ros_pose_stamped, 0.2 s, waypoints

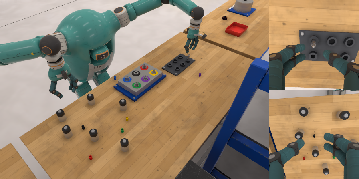R 379 -367 1070, -1 0 -100, -3 100 0, 40, tips 0 -29 146, 12 28 146, -12 28 146. L 498 434 965, -1 1 -100, 3 -100 -1, 36, tips 0 27 145, 12 -26 147, -12 -26 146. Base. Camera 1052 -603 1700, -52 50 -70, 71 71 -2
right_pose: {position: {x: 0.3791, y: -0.3668, z: 1.0697}, orientation: {x: 0.015, y: -1.000, z: 0.001, w: 0.003}}
right_gripper: {position: 0.0396}
right_thumb: {thumb_x: 0.0000, thumb_y: -0.0292, thumb_z: 0.1456}
right_index: {index_x: 0.0115, index_y: 0.0275, index_z: 0.1464}
right_middle: {middle_x: -0.0115, middle_y: 0.0275, middle_z: 0.1464}
left_pose: {position: {x: 0.4975, y: 0.4335, z: 0.9652}, orientation: {x: -1.000, y: -0.016, z: 0.005, w: 0.003}}
left_gripper: {position: 0.0358}
left_thumb: {thumb_x: 0.0000, thumb_y: 0.0271, thumb_z: 0.1452}
left_index: {index_x: 0.0115, index_y: -0.0261, index_z: 0.1467}
left_middle: {middle_x: -0.0115, middle_y: -0.0256, middle_z: 0.1463}
base: {forward: 0.0000, left: 0.0000, turn_left: 0.000}

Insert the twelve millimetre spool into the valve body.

right_pose: {position: {x: 0.3791, y: -0.3667, z: 1.0696}, orientation: {x: 0.015, y: -1.000, z: 0.001, w: 0.003}}
right_index: {index_x: 0.0115, index_y: 0.0277, index_z: 0.1463}
right_middle: {middle_x: -0.0115, middle_y: 0.0277, middle_z: 0.1463}
left_pose: {position: {x: 0.4940, y: 0.4339, z: 0.9502}, orientation: {x: -1.000, y: -0.016, z: 0.004, w: 0.003}}
left_gripper: {position: 0.0266}
left_thumb: {thumb_x: 0.0000, thumb_y: 0.0201, thumb_z: 0.1452}
left_index: {index_x: 0.0115, index_y: -0.0216, index_z: 0.1467}
left_middle: {middle_x: -0.0115, middle_y: -0.0216, middle_z: 0.1463}
base: {forward: -0.0001, left: 0.0002, turn_left: 0.000}
